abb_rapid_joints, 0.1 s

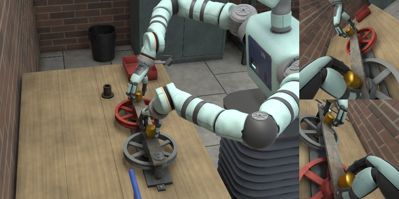R joints 87 64 -77 114 82 -61 59, 515 -108 115, 0 -1 -100, 80 60 -1, 35, tips 13 15 104, 18 62 105, 3 63 106. L joints 81 63 -70 105 107 -58 10, 518 114 115, 0 1 -100, -46 89 1, 37, tips 13 -14 105, 17 -64 105, 3 -63 105. Torso joints 215. Base. Camera 767 1246 970, -18 -83 -53, -98 21 0
T_ROB_R: MoveAbsJ [86.8,63.6,-77.2,114.0,82.1,-60.8,58.7], vmax, fine, tool0;
T_ROB_R: g_MoveTo 34.5;
T_ROB_R: Set_thumb [13.0,15.5,104.4];
T_ROB_R: Set_index [18.1,62.2,105.1];
T_ROB_R: Set_middle [3.4,62.9,105.7];
T_ROB_L: MoveAbsJ [81.0,63.1,-69.6,104.7,106.8,-57.8,10.4], vmax, fine, tool0;
T_ROB_L: g_MoveTo 36.7;
T_ROB_L: Set_thumb [12.7,-13.9,104.8];
T_ROB_L: Set_index [16.6,-63.6,105.5];
T_ROB_L: Set_middle [3.1,-62.7,104.9];
Set_torso [215.3];
Set_base [0.0,0.0,0.0];

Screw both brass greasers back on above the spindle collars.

T_ROB_R: MoveAbsJ [83.7,63.2,-73.4,104.9,107.1,-54.4,9.7], vmax, fine, tool0;
T_ROB_R: g_MoveTo 35.4;
T_ROB_R: Set_thumb [13.0,15.9,104.4];
T_ROB_R: Set_index [18.1,62.4,105.1];
T_ROB_R: Set_middle [3.4,62.2,105.6];
T_ROB_L: MoveAbsJ [84.8,64.1,-75.0,113.5,83.2,-61.0,56.8], vmax, fine, tool0;
T_ROB_L: g_MoveTo 35.6;
T_ROB_L: Set_thumb [12.9,-14.4,104.7];
T_ROB_L: Set_index [17.7,-63.5,105.5];
T_ROB_L: Set_middle [3.1,-62.9,105.3];
Set_base [-0.1,0.0,0.0];
